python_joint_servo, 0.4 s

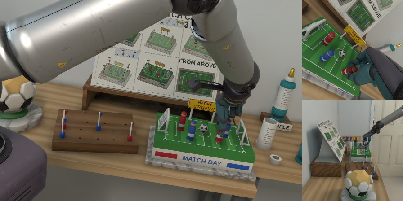R joints 62 58 36 77 3 24 -70, 599 -339 120, 9 -14 -99, 96 28 4, 6, tips 16 33 125, 16 61 126, 6 45 63, -10 43 56, -22 42 50. Torso joints 716. Camera -269 -376 540, 88 25 -40, 34 -93 15
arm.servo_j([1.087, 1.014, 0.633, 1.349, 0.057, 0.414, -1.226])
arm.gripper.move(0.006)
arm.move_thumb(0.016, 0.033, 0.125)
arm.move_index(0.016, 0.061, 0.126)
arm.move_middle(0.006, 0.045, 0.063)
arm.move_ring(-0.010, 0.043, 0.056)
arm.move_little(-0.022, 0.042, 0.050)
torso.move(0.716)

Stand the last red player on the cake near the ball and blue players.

arm.servo_j([1.086, 1.037, 0.632, 1.348, 0.053, 0.396, -1.236])
arm.gripper.move(0.000)
arm.move_thumb(0.017, 0.044, 0.122)
arm.move_index(0.017, 0.051, 0.122)
